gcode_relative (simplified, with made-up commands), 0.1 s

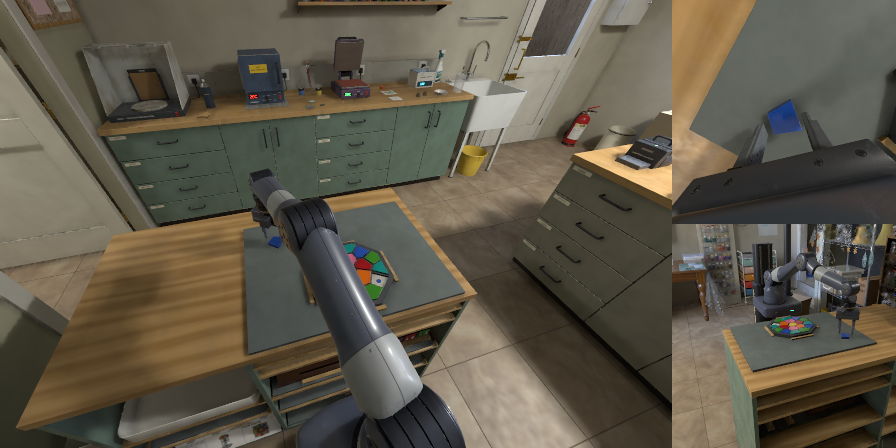R 707 145 896, 0 0 -100, -58 -81 0, 52. Base. Camera 22 129 1532, 71 -22 -66, -29 -96 0

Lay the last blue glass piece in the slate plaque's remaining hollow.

G91 G1 X0.4 Y0.4 Z-2.0
